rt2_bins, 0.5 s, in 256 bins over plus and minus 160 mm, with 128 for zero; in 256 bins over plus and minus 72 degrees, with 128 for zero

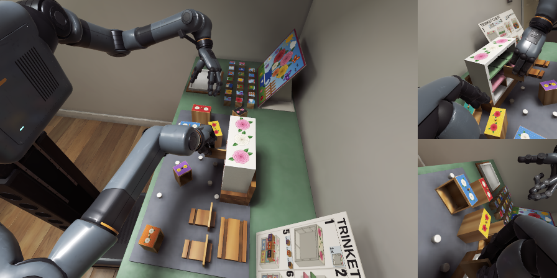R 538 56 160, 42 2 -91, 1 100 3, 0, tips 17 38 123, 24 55 125, 6 54 125, -14 43 56. L 501 304 239, -27 -32 -91, -75 66 0, 96, tips 17 11 122, 28 -100 125, 6 -106 125, -13 -40 67. Base. Camera 547 -357 719, -1 64 -77, 100 4 2

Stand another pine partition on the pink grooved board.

0 150 126 128 128 128 128 255 128 128 128 128 128 128 128 128 128 128 128 128 128 128 128 128 128 128 0 128 128 128 128 128 128 128 128 128 128 128 128 128 128 128
